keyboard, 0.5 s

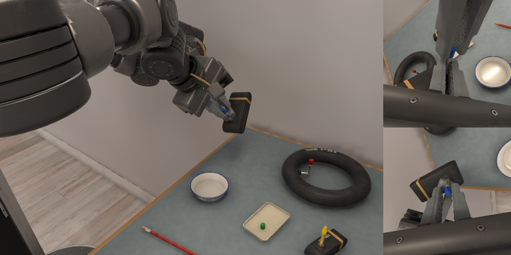R 47 300 573, 50 77 40, -51 64 -58, 16. L 62 325 592, 40 46 -79, -82 57 -8, 7. Camera 506, -3 52 86, 100 7 0

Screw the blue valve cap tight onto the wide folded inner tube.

R> k30 q45 l24 L> x7
